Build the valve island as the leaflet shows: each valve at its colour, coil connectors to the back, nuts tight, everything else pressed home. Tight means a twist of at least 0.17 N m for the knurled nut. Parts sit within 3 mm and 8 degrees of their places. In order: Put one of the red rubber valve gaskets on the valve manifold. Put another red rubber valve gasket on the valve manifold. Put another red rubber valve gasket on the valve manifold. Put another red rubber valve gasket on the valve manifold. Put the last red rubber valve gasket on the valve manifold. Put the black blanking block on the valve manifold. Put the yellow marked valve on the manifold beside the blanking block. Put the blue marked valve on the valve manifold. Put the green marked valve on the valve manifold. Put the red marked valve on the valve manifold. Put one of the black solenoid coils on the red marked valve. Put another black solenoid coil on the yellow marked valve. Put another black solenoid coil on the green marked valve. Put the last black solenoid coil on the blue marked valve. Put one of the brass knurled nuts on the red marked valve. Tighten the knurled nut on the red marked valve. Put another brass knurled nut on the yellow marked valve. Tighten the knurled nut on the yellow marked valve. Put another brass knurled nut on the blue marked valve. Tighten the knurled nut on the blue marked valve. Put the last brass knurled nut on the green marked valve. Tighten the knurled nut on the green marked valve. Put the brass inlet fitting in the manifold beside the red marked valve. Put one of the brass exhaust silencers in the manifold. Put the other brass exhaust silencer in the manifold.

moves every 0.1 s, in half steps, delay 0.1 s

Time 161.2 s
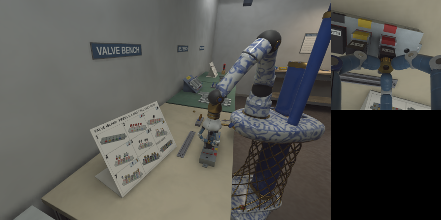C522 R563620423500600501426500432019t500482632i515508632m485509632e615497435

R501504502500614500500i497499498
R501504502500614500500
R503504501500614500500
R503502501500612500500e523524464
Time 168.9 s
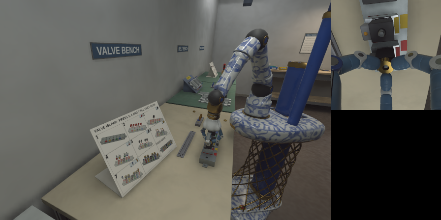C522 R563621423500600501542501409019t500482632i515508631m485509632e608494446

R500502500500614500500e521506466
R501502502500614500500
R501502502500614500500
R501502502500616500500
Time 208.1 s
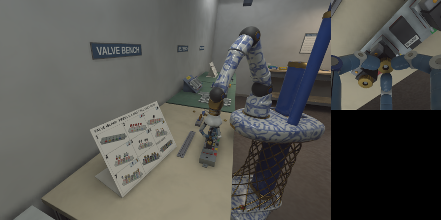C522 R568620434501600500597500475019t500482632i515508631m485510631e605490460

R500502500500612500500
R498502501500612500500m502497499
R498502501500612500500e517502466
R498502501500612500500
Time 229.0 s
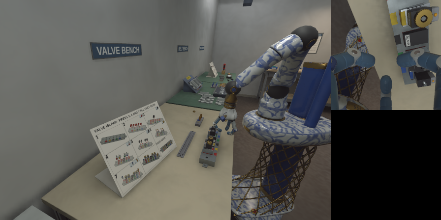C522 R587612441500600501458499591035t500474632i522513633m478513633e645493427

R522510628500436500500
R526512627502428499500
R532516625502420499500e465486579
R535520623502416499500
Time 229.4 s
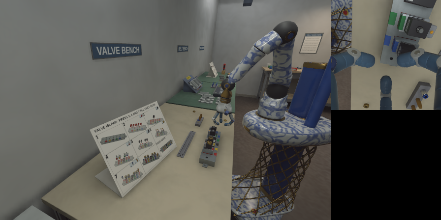C522 R592615468500600500420500560035t500474632i522513633m478513633e637487445

R539524622502414499500
R545528620502414499500
R550530618502414499500
R556532616502416499500
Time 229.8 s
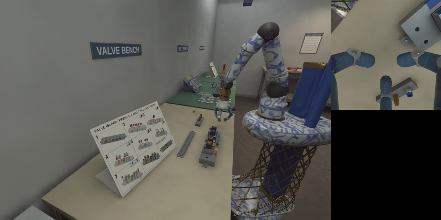C522 R601620493501600500400501501035t500474632i522513633m478513633e630485465

R559534612502418499500
R562538609500426500500
R565540606500432500500
R567538601502442499500
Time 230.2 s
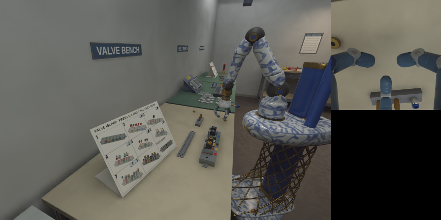C522 R614628516501600499416500446035t500474632i522513633m478513633e627488490

R565536589502454499500
R553530568502470499500
R537522548503482501500
R520512525
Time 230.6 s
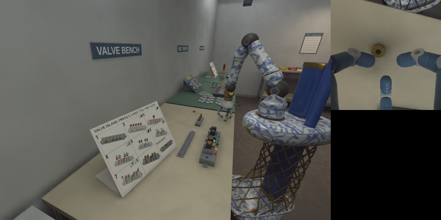C522 R626635533501600499436500423035t500474632i522513633m478513633e633494512

hold
hold
hold
R502506499
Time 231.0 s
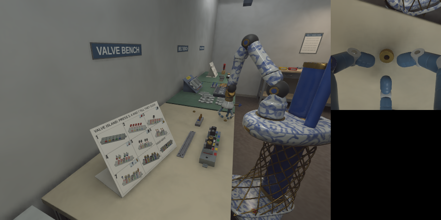C522 R627636535500600500438500422035t500474632i522513633m478513633e635495516

R501516497
R499522498
R498524501
R500522500
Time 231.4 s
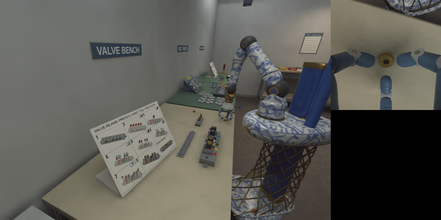C522 R628640535501600500438500422035t500474632i522513633m478513633e634497519

R500516500
R500508500
hold
hold
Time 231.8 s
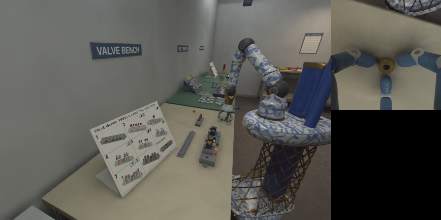C522 R628643535501600500438500422035t500474632i522513633m478513633e634500522

hold
hold
hold
R501500497
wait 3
Rt500506500i496498500m505497500
hold
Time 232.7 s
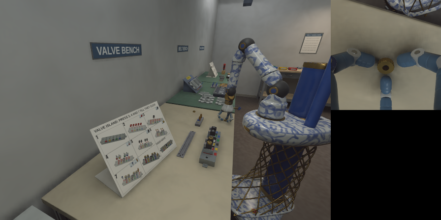C522 R628643535501600500438500422035t500474632i522513633m478513633e634500522

Ri496498500
Rt500503500i496498500m505497500
Rt500502500i496498500
Rt500503500i496498500
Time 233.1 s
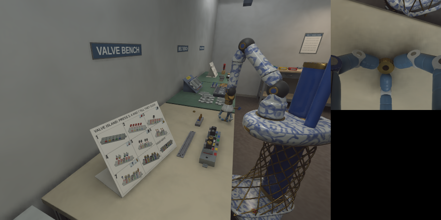C522 R628643535501600500438500422023t500481632i518510633m484510633e634500522

Rt500499500i499499499m501499499
Rt500501499i497498498m504498497
Rt500502498i496497497m506497496
Ri496498497m505497497
R500488500499498498500i496498498
R500468500499494498500t500503499
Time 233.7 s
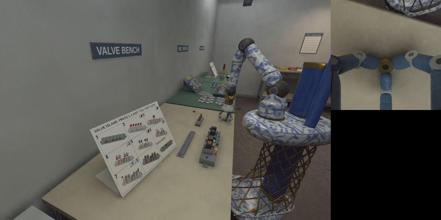C522 R628643535501600500438500422019t500481632i516509632m486508632e634500522

R492440495500482500500
R481412488500466500500t500503498i496498498
R464400477500446500500m504497498e524436399
R446400463500430500500t500504497i495497497m505497497
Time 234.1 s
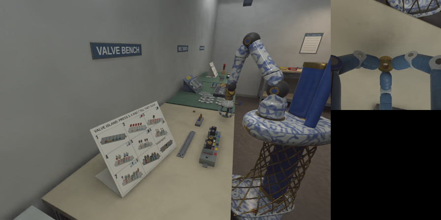C522 R626631534501600500449500414019t500482632i515509632m486508632e636491510

R428412446499416498500m506496497
R417434433499408498500t500505497i494496496m506496496
R411460420497400499500
R410482408497396499500
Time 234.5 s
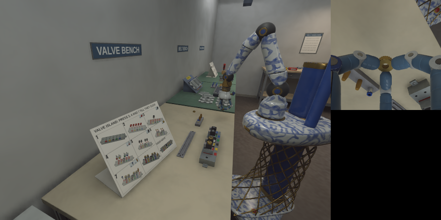C522 R612613523501600501505501400018t500482632i515509632m486508632e643481492

R417496398498396501500
R425502391498396501500
R433504384498400501500
R443508380498408501500
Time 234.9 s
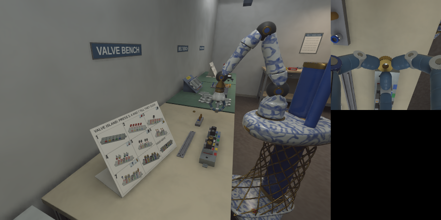C522 R594611502501600500573499432019t500482632i515509632m486508632e639482487

R453512381498418501500
R462514382498432501500e465516492
R472516397498448501500e466516495
R485518425496468501500
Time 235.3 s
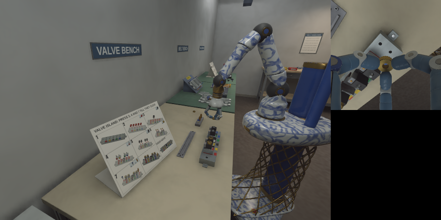C522 R584613477502600501599498486019t500482632i515509632m486508632e631484483

R491516454496482501500
R497508480
Rt500504498i496496497m505496497
Rt500503498i497497498m503497498
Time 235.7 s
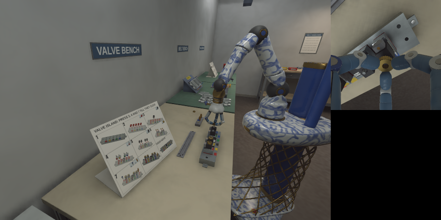C522 R582616466501600500600499503019t500482632i515509632m486508632e626487481

hold
R500502500
R502508499
R502510499
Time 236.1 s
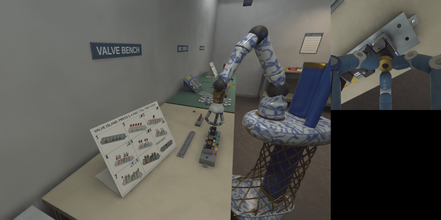C522 R582616466501600500600499502019t500481632i515508632m486508632e626487481

R500510500
R500508500
R500508500
R500508500501526502500
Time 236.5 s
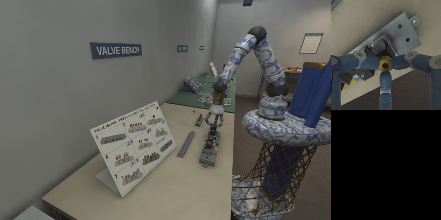C522 R582619466501600500600499502019t500481632i515508632m486508632e625488481

R500506500501572502500
R498502501500606500500i495498497m506497496
R498502501500618500500t500504498i494498497m507497496
R498502501500620500500i494497496m508496495
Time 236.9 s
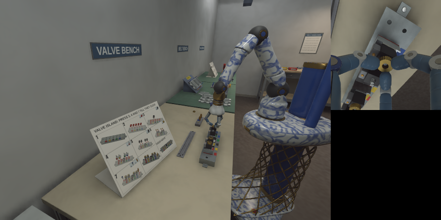C522 R582619466501600500586499449019t500482632i515508632m486508632e624488478

R498502501500620500500
R498502501500620500500
R499502503500618500500e499502462
R499502503500618500500
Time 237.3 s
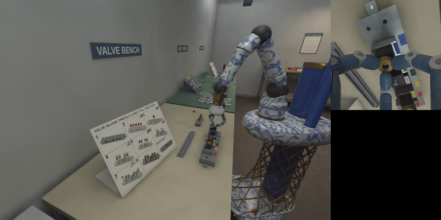C522 R582619466500600500516500401019t500482632i515508631m486508632e625487471

R499502503500620500500
R499502503500620500500
R499502503500620500500
R499502503500620500500
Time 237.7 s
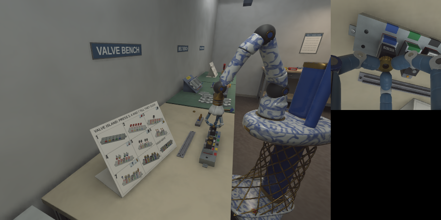C522 R582619466501600500434501425019t500482632i516508632m486508632e625488464

R501502502500618500500
R501502504500620500500
R501502504500620500500e502510461
R501502502500620500500
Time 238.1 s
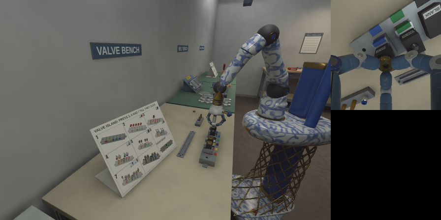C522 R582619467501600501400501503019t500482632i516508632m486508632e626489458

R501502502500618500500
R503502501501620502500
R503502501501620502500
R502502499500618500500
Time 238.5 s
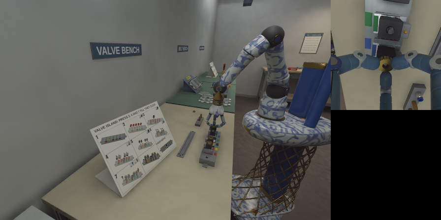C522 R582619467500600501439500579019t500482632i516508632m486508632e626491449

R502502499500618500500i492498496m507495495e499520451
R502502499500618500500
R502502499500620500500
R502502499500618500500
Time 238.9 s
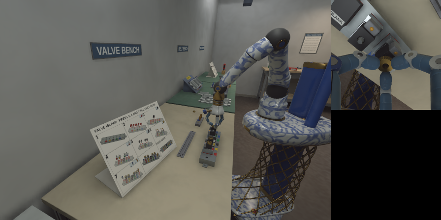C522 R582619467500600500521500598019t500482632i515508632m486508632e627494440

R502502499500618500500
R500502500500618500500e503534450
R500502500500620500500
R499504498502618499500
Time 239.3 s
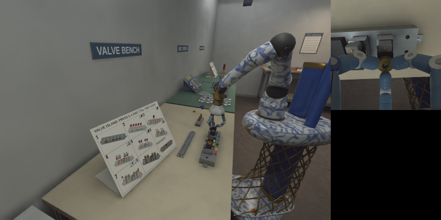C522 R582619467500600500589500546019t500481632i515508632m486508632e627499431

R499504498502618499500
R500502500500618500500
R498502501500618500500
R498502501500592500500
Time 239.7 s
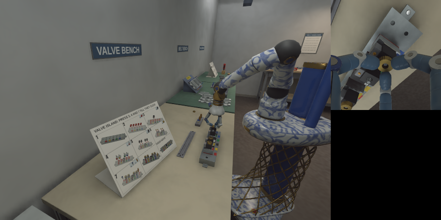C522 R582619467500600501592501461019t500482632i515508632m486508632e628506422

R500502500500546500500
hold
hold
R501504502i495498498m505497497
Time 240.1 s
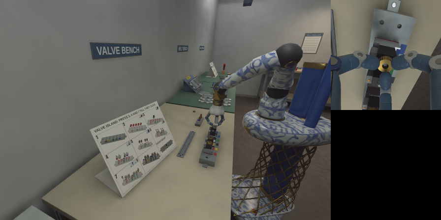C522 R581619467500600501575501434019t500482632i515508632m486508632e628510419

R499504503500496500500t500501499i498499499m502499499
R499504503500482500500t500499500i501500500m499500500e496502500
R499504503500460500500t500498500i501501500m499501500
R501504502500428500500t500497500i502501500m498501500
R501502502500402500500t500497500i503501500m498502500
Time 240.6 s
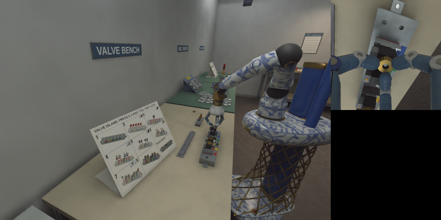C522 R581619467499600501583501445020t500481632i516509632m485508632e628509419

R501500502500390500500i504501500m498502500
R498500501500388500500i502501500m498502500
R500500500500388500500e500474534
R500498500500388500500m498501500
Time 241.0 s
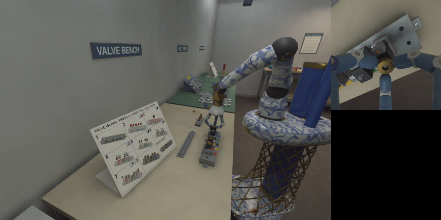C522 R582620467500600501598500518026t500478632i519510632m482510632e627503427

R500498500500388500500t500499501i501501501m499501501
R500500500500388500500
R500500500500388500500
R500498500500390500500
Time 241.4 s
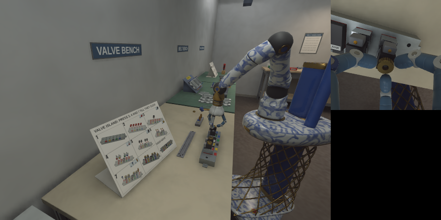C522 R582620467500600501552499586029t500477632i519511632m481511633e627497435

R500498500500390500500
R500500500500388500500
R500500500500388500500
R500498500500390500500e497488533
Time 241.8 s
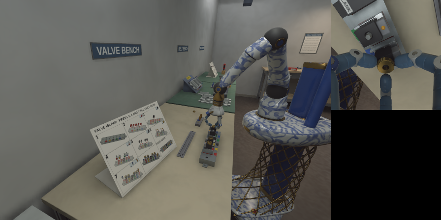C522 R582620467500600501472499596029t500477632i520511632m481511633e626493444

R500498500500390500500
R500500500499390498500
R501500502499390498500
R499500503500388500500
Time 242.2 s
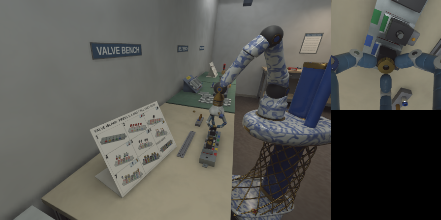C522 R582620467500600501410500544029t500477632i520511632m481511633e626490452

R500500500500388500500
R500500500500390500500
R500498500500390500500
R500498500500390500500
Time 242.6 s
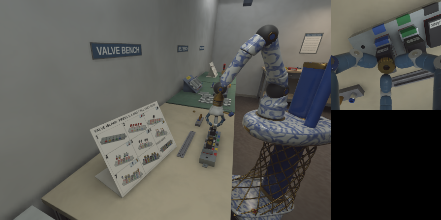C522 R582620467500600501407500463029t500477632i520511632m481511633e625489460

R500500500500390500500
R500500500500388500500e496500523
R500500500502388499500
R500500500502388499500
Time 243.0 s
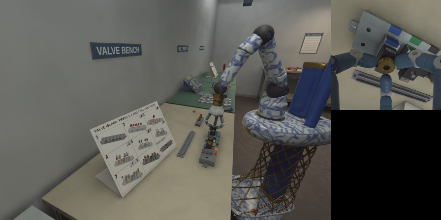C522 R582620467500600500464500407029t500477632i520511632m481511633e625488466

R500500500499390498500
R500500500499390498500
R500500500500390500500
R500500500500390500500
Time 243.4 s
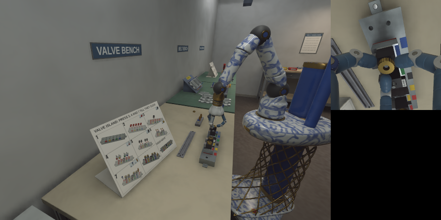C522 R582620467501600500545500411029t500477632i520511632m481511633e624488472

R501500502500390500500
R501500502500388500500
R500500500500388500500
R500500500500396500500e497508544
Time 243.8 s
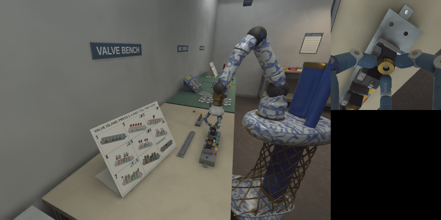C522 R582620467501600500596499474029t500477632i520511632m481511633e623489479

R500498500500434500500
hold
hold
hold
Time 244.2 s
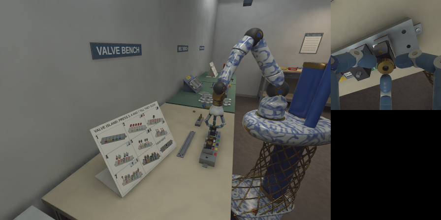C522 R582620466501600501597499523029t500477632i520511632m481511633e623489485

Rt500503500i498499500m503499500
Rt500505500i496498500m504498500
Rt500505500
Rt500501499i498499499m502499498
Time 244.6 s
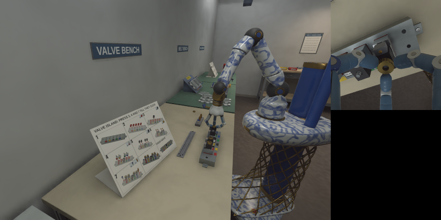C522 R582620466501600500597499523024t500481632i517510632m483510633e623489485

Rt500502499i497498498m504497497
Rt500501498
R500500500500508500500t500501499
R500500500500546500500t500501500e500502504
R500502500498588501500t500502500i497499499m504498499
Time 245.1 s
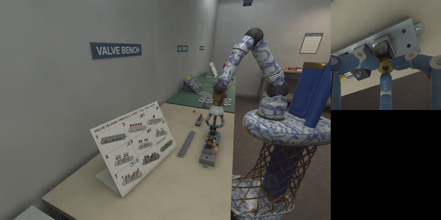C522 R582620466501600500598499521020t500482631i515509631m484509632e623489485

R499502503498610501500
R498502501500614500500m504497498
R500502500500614500500
R500502500500616500500
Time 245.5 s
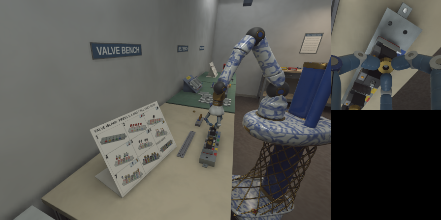C522 R582620466501600500587499450020t500482632i515509631m485510632e623489481

R500502500500616500500
R498502501500614500500
R498502501500614500500
R498502501500614500500
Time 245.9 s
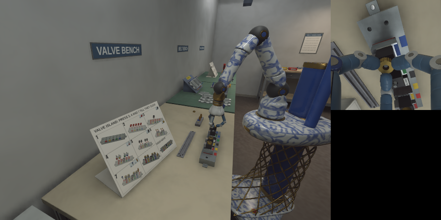C522 R582620466500600500519500402020t500482632i515509631m485510632e624488475

R498502501500614500500
R499502503500614500500e499502462
R501502502500616500500
R500502500500614500500i496499498m503496498
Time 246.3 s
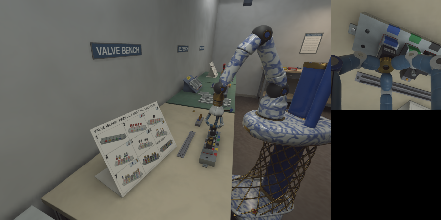C522 R582620467501600500439501421020t500482632i516509632m485510632e624488468

R500502500500614500500
R500502500500614500500
R501502502500614500500
R501502502501614502500
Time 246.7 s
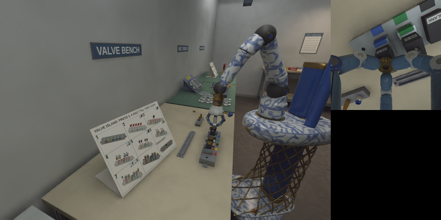C522 R582620467501600500400501493020t500482632i516509631m485509632e625488461

R501502502501614502500
R500502500500614500500
R500502500500614500500
R501502502500614500500e501514457
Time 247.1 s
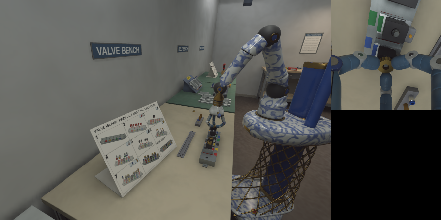C522 R582620467501600501429500570020t500482632i516508631m485509632e625490454

R501504502500614500500
R500504500500614500500
R500504500501616502500
R500504500503614501500
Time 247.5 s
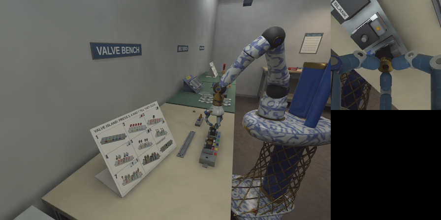C522 R582620467501600500505500600020t500482632i516508631m485509632e626492446

R500504500502614499500
R500502500500614500500
R500502500500614500500
R500504500500614500500e501532451
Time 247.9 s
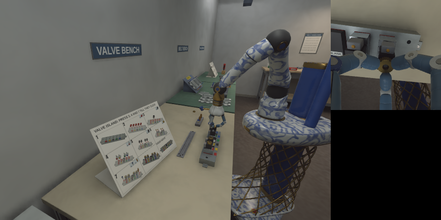C522 R582620467500600501579500562020t500482632i515509631m485509632e626496437

R500504500500614500500
R500504500502614499500e501542444
R500504500502614499500
R500504500500608500500
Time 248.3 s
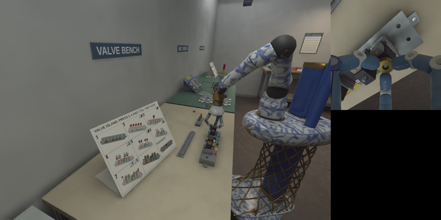C522 R582620467500600501598500482020t500482632i515509631m485508632e627503427

R501502502500568500500
hold
hold
R500502500500500500500
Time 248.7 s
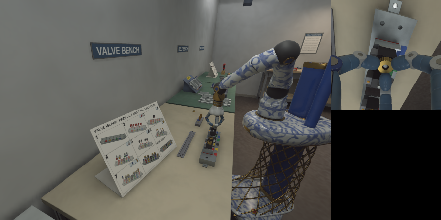C522 R582620467500600501577501436020t500482632i515509631m484508632e627507422

hold
Ri498499499m503499498
Rt500501500i499500500m501499500
Rt500499500i501500500m499500500
Rt500498500i501501500m499501500
Rt500497500i502501500m498501500
R501500502t500497500i503502500m497502500
hold
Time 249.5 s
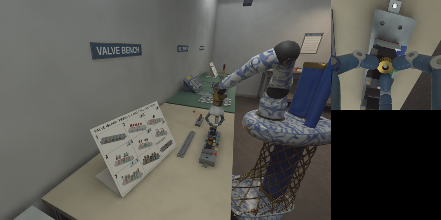C522 R582620467500600501577501436022t500480632i516509631m484509632e627507422

Rm498501500
R500500500500496500500i501501501
R500500500500482500500t500499501i501501501m499501501
R498500501500462500500e498494507
